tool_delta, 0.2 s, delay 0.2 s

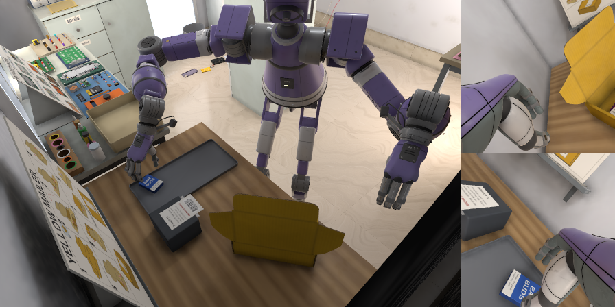R -347 798 722, -2 100 -5, -51 -5 -86, 64, tips 15 7 124, 21 86 126, 4 86 125, -12 87 122. L 317 635 458, -11 98 -17, 50 20 84, 30, tips 15 -24 124, 21 -70 125, 4 -69 125, -13 -70 121. Base. Camera 883, -6 71 70, 100 8 0

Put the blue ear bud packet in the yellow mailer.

R500500523504499500499t500499500i500500500m500500500r500500500 L500500500500500500501t500500499 B500500500
